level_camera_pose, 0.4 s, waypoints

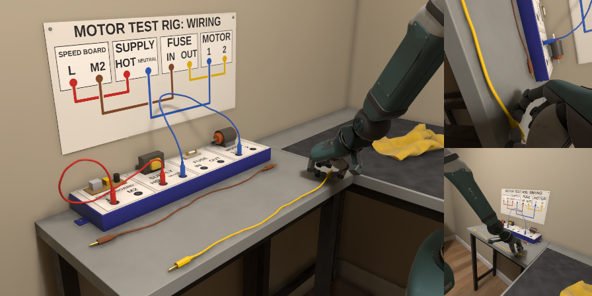R 275 450 993, 28 86 41, -82 -1 58, 0, tips 17 34 106, 23 55 108, 6 44 66. Base. Camera 459, 0 35 94, 100 0 0
R569612498528586541418499558000t500500500i500500500m500500500 B500500500

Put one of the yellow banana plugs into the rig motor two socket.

R565601506517585550427477565000t501503498i496495497m500501497
